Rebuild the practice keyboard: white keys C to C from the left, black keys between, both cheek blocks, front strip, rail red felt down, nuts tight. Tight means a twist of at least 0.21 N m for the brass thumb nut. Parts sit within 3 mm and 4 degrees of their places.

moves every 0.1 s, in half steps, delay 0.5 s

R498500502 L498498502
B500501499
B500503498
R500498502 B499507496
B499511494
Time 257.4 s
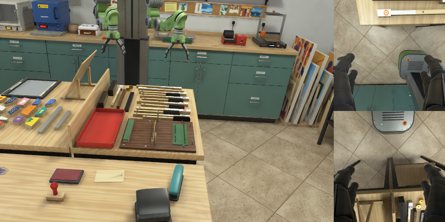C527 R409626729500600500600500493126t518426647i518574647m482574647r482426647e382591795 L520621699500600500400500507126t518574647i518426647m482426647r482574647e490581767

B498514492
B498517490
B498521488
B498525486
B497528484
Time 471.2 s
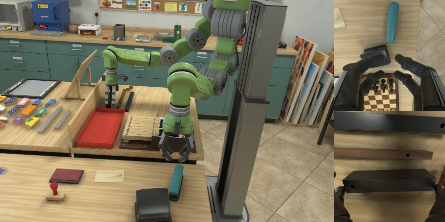C527 R427661604499600499505500400126t518402629i518599631m482594634r482406634e505598614 L511627426500600500599500488018t519517647i518483646m482483646r482517646e544588492

R503482501
hold
hold
hold
R501486504500510500500t500505505i500496502m500494503r500506503
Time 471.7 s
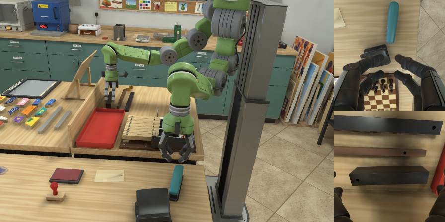C527 R427655604499600499505500400126t518402629i518599631m482597632r482401631e505597614 L511627426500600500599500488018t519517647i518483646m482483646r482517646e544588492

R500474506500526500500t500511509i500490505m500488507r500511507
R498478507500552500500t500511510i500489507m500488508r500512508
R497490510500574500500t500512509i500489507m500488508r500511508
R496496512500588500500t500511507i500489507m500488508r500511507
R494498513500594500500t500512507i500487508m500488508r500514508
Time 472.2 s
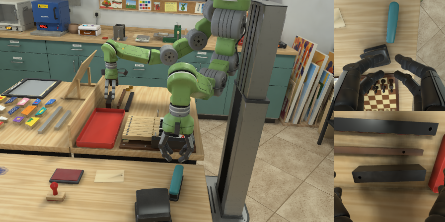C527 R427653604499600499505500400126t518402629i518599631m482599631r482401631e505596614 L511627426500600500599500488018t519517647i518483646m482483646r482517646e544588492

R494498513500598500500t500510505i500488507m500488506r500514506
R496498512500598500500t500508503i500489505m500488504r500512504
R491498514500594500500t500506501i500489503m500492499r500510502
R489504515500586500500t500505500i500489501m500496497r500512500
R488514513501564502500t500504500i500488500m500498497r500511500
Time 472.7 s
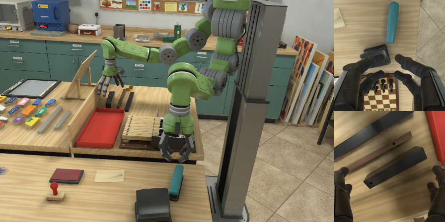C527 R426649606499600500447500415126t518420643i518584641m482582642r482418642e503596614 L511627426500600500599500488018t519517647i518483646m482483646r482517646e544588492

R491520510501540502500t500506499i500489499m500498497r500510499
R494514507500520500500t500510500i500492499m500495498r500511500
Rt500511500i500491499m500492499r500511500
Rt500511500i500490499m500490499r500512500
Rt500510500i500489500m500489500r500512500
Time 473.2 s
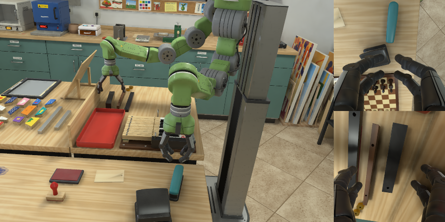C527 R426650608500600500402501482116t518432647i518564648m482551649r482437647e502595615 L511627426500600500599500488018t519517647i518483646m482483646r482517646e544588492

Rt500510500i500488500m500488500r500512500
Rt500510500i500488500m500489500r500512500
Rt500510500i500488500m500494500r500512500
Rt500509500i500489500m500496500r500512500
Rt500511500i500495500r500505500
